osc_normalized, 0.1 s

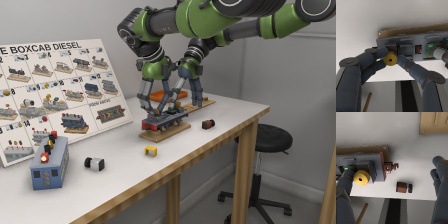R 554 -96 68, 1 14 -99, -2 -99 -14, 126, tips 0 -75 145, 12 74 146, -12 74 146. L 556 54 89, 0 5 -100, -23 -97 -5, 14, tips 0 16 144, 12 -14 146, -12 -16 146. Base. Camera 26 689 351, 58 -76 -31, -79 -61 2

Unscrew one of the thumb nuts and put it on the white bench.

[0.000, 0.000, 0.000, 0.000, 0.000, 0.000, -0.86, 0.000, 0.000, 0.000, 0.000, 0.000, 0.000, 0.000, 0.000, 0.000, 0.003, 0.000, 0.001, 0.000, -0.002, 0.345, 1.00, 0.000, 0.000, 0.000, 0.000, 0.000, 0.000, 0.000, 0.000, 0.000, 0.000, 0.000, 0.000]
